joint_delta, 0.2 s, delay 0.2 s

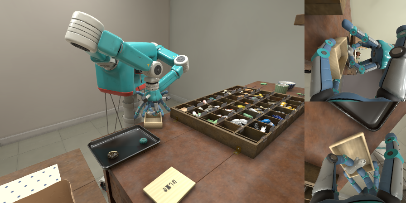R joints 101 83 -112 136 89 -61 -69, 322 -302 48, -2 1 -100, -75 66 2, 15, tips 0 -14 111, 86 0 116, 0 14 111, -87 0 116. L joints 86 -4 -107 96 -32 -63 -14, 305 -264 68, 44 -90 -4, 65 28 71, 126, tips 0 98 105, 66 0 124, 0 -66 124, -102 0 102. Torso joints 371. Camera 625 -924 373, -41 84 -35, 90 43 -3

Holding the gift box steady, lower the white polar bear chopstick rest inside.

R444471485489424537521486t500502499i500500500m500497498r498500498 Lt500500500i496500501m500503501r500500500
